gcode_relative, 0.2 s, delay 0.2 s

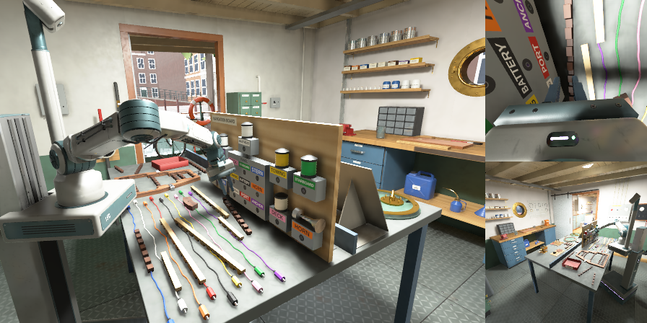R 586 118 965, 28 9 -96, -91 -29 -29, 23. Base. Camera 589 -874 1348, 6 97 -25, 100 -7 -2

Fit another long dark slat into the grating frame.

G91 G1 X0.7 Y0.2 Z-2.0
